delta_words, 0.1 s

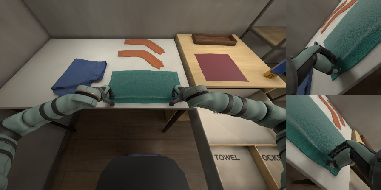R 178 458 282, 0 100 5, 0 -5 100, 12, tips 13 24 105, 18 49 106, 4 49 106. L -186 458 282, 0 100 6, 0 6 -100, 18, tips 13 -21 105, 18 -51 106, 4 -52 105. Base. Head 0 42. Camera 1234, 0 84 54, 100 0 0

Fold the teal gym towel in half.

R down 3 away 3 tipaway 1 close 12t500506500i500492499m500494500 L down 3 away 3 tipaway 1 close 9t500495500i500507499m500504500 B500500500
